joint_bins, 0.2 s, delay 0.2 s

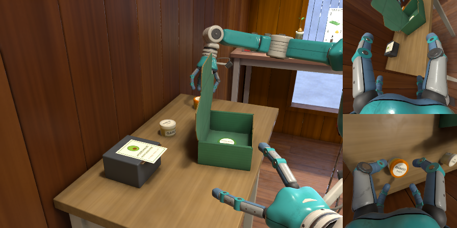R joints 66 65 -44 74 98 -88 -2, 567 -364 81, 13 35 -93, 90 35 26, 72, tips 0 -43 123, 43 0 123, 0 42 123, -43 0 123. L joints 16 60 17 103 -60 75 -147, 452 354 170, 39 -87 -30, -92 -35 -17, 126, tips 0 73 123, 73 0 123, 0 -73 123, -73 0 123. Torso joints 370. Base. Camera 537 741 486, 13 -90 -42, -99 -14 -2

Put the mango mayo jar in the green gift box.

131 126 126 126 126 126 128 141 128 130 128 126 128 128 128 126 128 130 128 128 128 128 128 128 128 128 128 255 128 128 128 128 128 128 128 128 128 128 128 128 128 128 128 128
